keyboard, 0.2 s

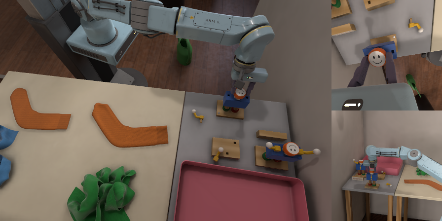R 217 552 344, -6 94 -34, -99 -1 17, 40. Camera 701, -5 90 44, 100 5 0

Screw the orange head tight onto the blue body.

> x39
